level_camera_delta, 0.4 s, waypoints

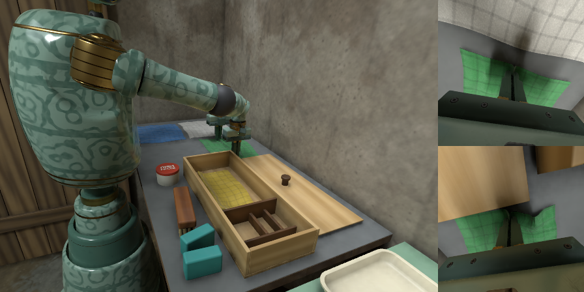R 86 448 968, 0 100 -1, -92 0 -39, 3. L 11 448 1162, 1 100 0, 92 -1 40, 3. Base. Camera 1263, 1 39 92, 100 -3 0

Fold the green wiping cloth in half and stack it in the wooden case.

R501473500501499500503 L500472500499500500502 B500500500
